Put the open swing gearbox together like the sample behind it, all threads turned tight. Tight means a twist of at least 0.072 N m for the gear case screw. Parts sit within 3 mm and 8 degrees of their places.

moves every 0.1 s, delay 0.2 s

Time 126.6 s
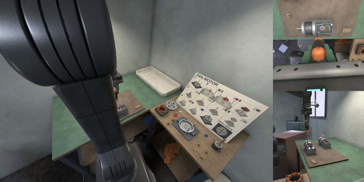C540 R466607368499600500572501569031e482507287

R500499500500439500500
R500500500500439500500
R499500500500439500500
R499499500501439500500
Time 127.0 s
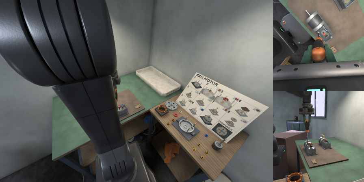C540 R467607369500600500492500600031e482507287

R499499500501439500500
R500500500500439500500
R500500500500438500500
R499500500500444500500
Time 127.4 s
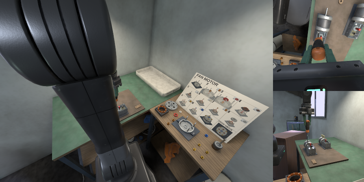C540 R466607369500600500417500556031e482507287

R499504499
R500507499500498500500
R501506500500507500500
hold
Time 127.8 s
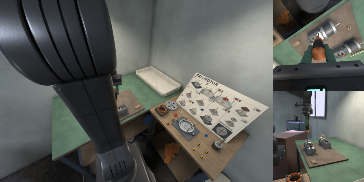C540 R466607369500600500401500488031e482507288

hold
hold
R500502499500525500500
R500502499500549500500
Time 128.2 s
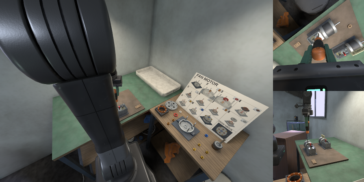C540 R466608369500600500400500494031e481507288

R501502500500559500500
R501502500499560500500
R501502500499561500500
R500502499500561500500
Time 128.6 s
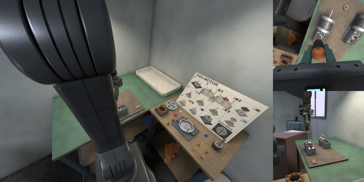C540 R466608369500600500417500556031e482507288

R500502499500560500500
R500502499500560500500
R500502499499560500500
R500502499499561500500
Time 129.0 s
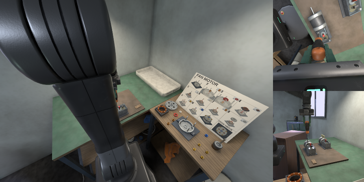C540 R466608369500600500490500599031e482507288

R500502499499561500500
R500502499500560500500
R500502499500560500500
R500502499499561500500
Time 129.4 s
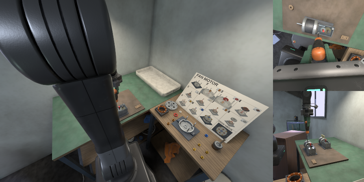C540 R466608368499600500570500572031e482507288

R500502499499561500500
R500502499499560500500
R500502499499560500500
R500502499499561500500
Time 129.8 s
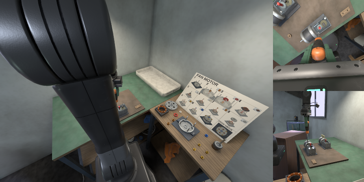C540 R466609368499600501600501492031e482507287

R499502500499561500500
R499502500499560500500
R500502500499560500500
R500501499500557500500
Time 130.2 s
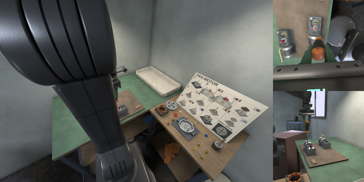C540 R466609368500600501558501419031e482507287

R500498499500537500500
R500494499499510500500
R500494500499478500500
R500497500500453500500
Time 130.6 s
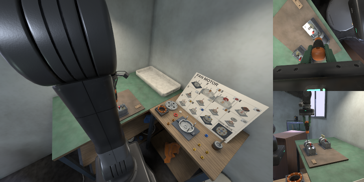C540 R466608368500600501498501400031e482507287

R500499499500441500500
R501500499500439500500
R501500499500439500500
R501500500500439500500
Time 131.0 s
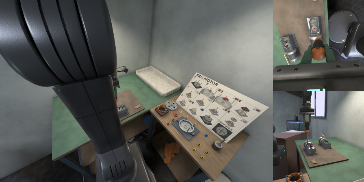C540 R466607368500600500570500428031e482507287

R500499500500439500500
R500499500500439500500
R501500500500439500500
R501500500500439500500
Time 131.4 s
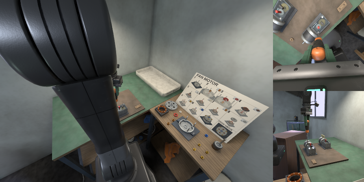C540 R466607368500600500600500498031e482507287

R500500500500439500500
R500499500500439500500
R500499500500439500500
R500500500500439500500
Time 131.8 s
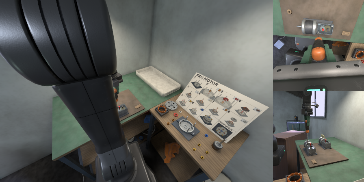C540 R466607368500600500564500577031e482507287

R500500500501439500500
R500500500501439500500
R500499500500439500500
R500499500500439500500
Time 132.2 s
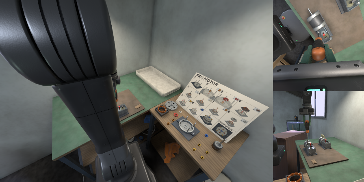C540 R466607368500600500480500598031e482507287

R499500500500439500500
R499500500500439500500
R499500500500439500500
R500500500500444500500
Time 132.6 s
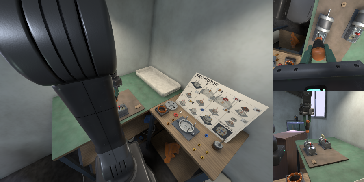C540 R466607369500600500411500546031e482507287

R500503499500470500500
R500507499500498500500
R500506500500507500500
hold
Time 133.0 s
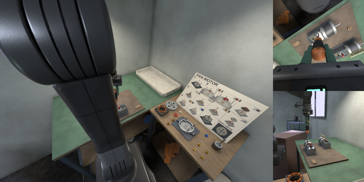C540 R466608369500600500401500489031e482507288

hold
R500502499500525500500
R501502499500549500500
R501502500500559500500
